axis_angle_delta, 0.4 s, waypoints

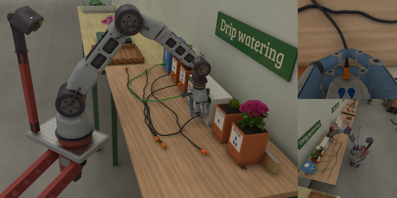R 677 -448 50, 4 -4 -100, 68 74 0, 0, tips 19 -4 146, 18 5 148, -18 10 146, -18 -14 146. Base. Camera -491 -859 777, 76 45 -47, 52 -85 4

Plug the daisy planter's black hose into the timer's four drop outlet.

position: 0.8 -0.8 0.5; rotation: -0.75 -0.66 -0.01 0.5; thumb: 0.0 3.0 -2.1; index: 0.0 -4.5 -3.8; middle: 0.0 -4.1 -3.1; ring: 0.0 4.2 -2.8
